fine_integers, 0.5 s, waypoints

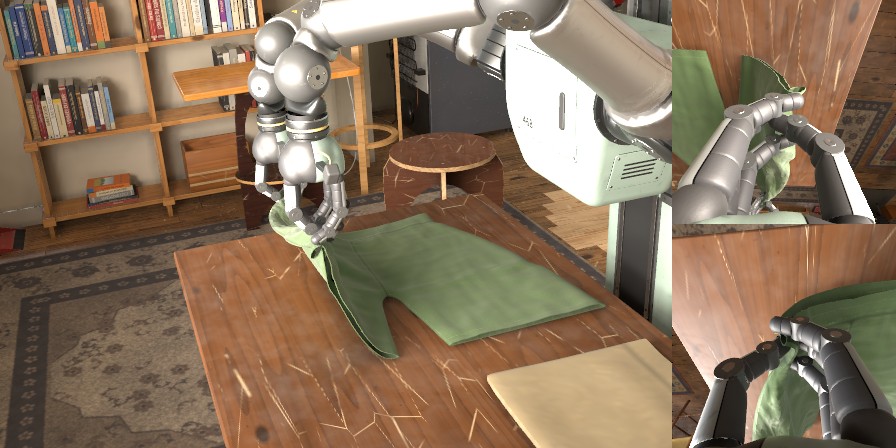R 529 -309 896, -1 1 -100, -100 -1 1, 0, tips 0 -2 140, 23 -4 140, 0 15 148, -23 3 144. L 559 104 1009, 0 1 -100, 100 1 0, 0, tips 0 -6 138, 23 9 140, 0 -16 150, -23 10 140. Base. Camera 799 1172 1509, -22 -88 -41, -96 28 -8
52944,-30942,89586,-22319,22080,151,0,0,-165,14046,2303,-394,14027,0,1543,14751,-2303,261,14405,55858,10417,100854,-22106,-22282,-81,0,0,-637,13821,2303,897,13989,0,-1613,15009,-2303,968,13965,0,0,0

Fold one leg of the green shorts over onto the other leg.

51860,-30945,91089,-22320,22100,29,0,0,1599,12855,2303,-469,13966,0,-553,13918,-2303,-599,13999,52394,10469,103006,-22098,-22272,-81,0,0,-2352,12841,2303,1258,13893,0,1450,13735,-2303,1329,13869,2,-7,-1
